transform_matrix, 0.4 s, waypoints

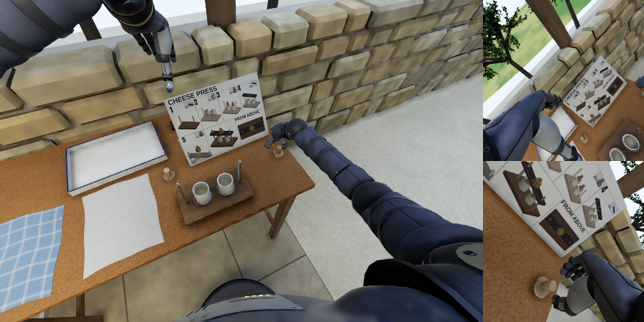R 671 -290 84, 7 -25 -97, 97 26 0, 42, tips 15 19 124, 21 75 125, 4 75 125, -13 76 122, -27 78 109. L 567 63 513, 0 0 -100, -100 0 0, 96, tips 15 12 123, 21 -106 124, 4 -106 125, -13 -107 122, -28 -104 102. Base. Camera 122 -14 755, 58 -11 -81, -19 -98 0
right matrix: -0.248 0.966 0.067 0.671 0.934 0.257 -0.249 -0.290 -0.258 0.000 -0.966 0.084; gripper: 0.042; thumb: 0.015 0.019 0.124; index: 0.021 0.075 0.125; middle: 0.004 0.075 0.125; ring: -0.013 0.076 0.122; little: -0.027 0.078 0.109
left matrix: 0.001 -1.000 0.000 0.567 -1.000 -0.001 0.000 0.063 0.000 0.000 -1.000 0.513; gripper: 0.096; thumb: 0.015 0.012 0.123; index: 0.021 -0.106 0.124; middle: 0.004 -0.106 0.125; ring: -0.013 -0.107 0.122; little: -0.028 -0.104 0.102
base: 0.000 0.000 0.000

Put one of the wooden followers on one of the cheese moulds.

right matrix: -0.248 0.966 0.065 0.669 0.934 0.257 -0.249 -0.291 -0.258 -0.001 -0.966 0.053; gripper: 0.041; middle: 0.004 0.074 0.125
left matrix: 0.001 -1.000 0.000 0.566 -1.000 -0.001 0.000 0.063 0.000 0.000 -1.000 0.513
